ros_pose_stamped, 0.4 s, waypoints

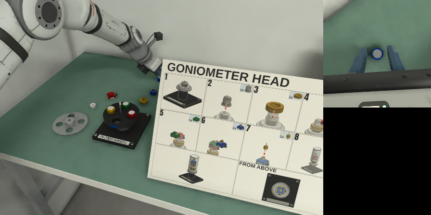R 840 -176 29, 47 -33 -82, -56 -83 1, 40. Base. Camera 54 -404 527, 75 21 -63, 27 -96 0
pose: {position: {x: 0.8395, y: -0.1762, z: 0.0286}, orientation: {x: 0.911, y: -0.280, z: 0.289, w: 0.092}}
gripper: {position: 0.0396}
base: {forward: 0.0000, left: 0.0000, turn_left: 0.000}

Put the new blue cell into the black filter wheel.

pose: {position: {x: 0.8396, y: -0.1752, z: 0.0217}, orientation: {x: 0.909, y: -0.284, z: 0.289, w: 0.093}}
gripper: {position: 0.0000}
base: {forward: -0.0001, left: 0.0000, turn_left: 0.000}
